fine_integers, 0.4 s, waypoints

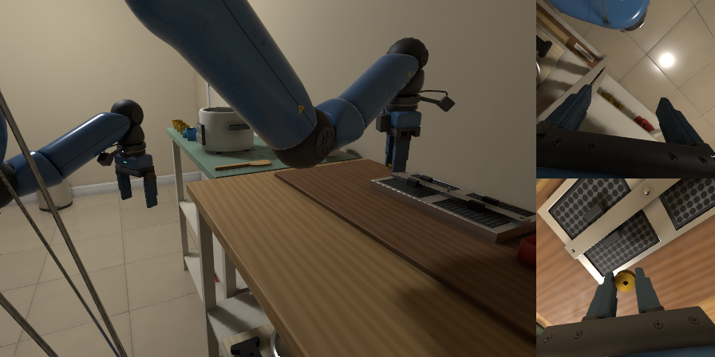R 636 -335 951, 8 -1 -100, -79 -61 -6, 29. L 345 240 819, 0 0 -100, -9 100 0, 94. Base. Camera -90 -515 1150, 76 56 -32, 60 -80 1
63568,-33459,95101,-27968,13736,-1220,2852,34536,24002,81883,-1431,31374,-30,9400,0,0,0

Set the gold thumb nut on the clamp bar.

65697,-41624,95052,-29284,11316,-82,1784,34544,24012,81874,-1431,31378,-26,9400,12,-22,-3
